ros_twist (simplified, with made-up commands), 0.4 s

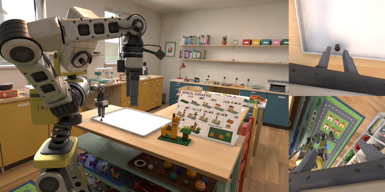R 279 -373 382, 0 0 -100, 0 -100 0, 110. L 158 466 51, 0 0 -100, 60 -80 0, 32. Base. Camera 207 -957 514, 19 96 -21, 98 -18 4

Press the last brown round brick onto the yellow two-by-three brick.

right_twist: {linear: {x: 0.000, y: 0.000, z: 0.000}, angular: {x: 0.00, y: 0.00, z: 0.00}}
right_gripper: {position: 0.110}
left_twist: {linear: {x: 0.001, y: -0.004, z: -0.057}, angular: {x: 0.00, y: 0.00, z: 0.00}}
left_gripper: {position: 0.032}
cmd_vel: {linear: {x: 0.000, y: 0.000}, angular: {z: 0.000}}
